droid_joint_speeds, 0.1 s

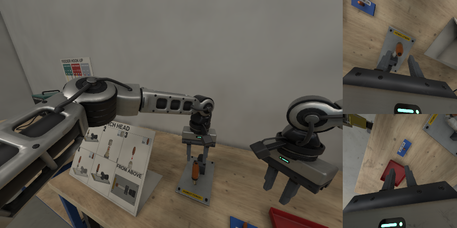R joints 133 44 -125 114 -64 77 -65, 393 -191 196, 0 0 -100, 85 53 1, 26. L joints 112 5 -114 67 -61 80 -125, 507 5 168, 0 0 -100, 0 100 0, 46. Torso joints 423. Base. Camera 131 20 478, 92 20 -34, 21 -98 0

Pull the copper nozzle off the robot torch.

[0.08, -0.05, -0.11, 0.00, 0.06, -0.07, 0.98, 0.76, -0.10, 0.00, -0.04, 0.02, -0.07, -0.10, 0.01, 0.58, -0.001, 0.000, 0.000, 0.00]
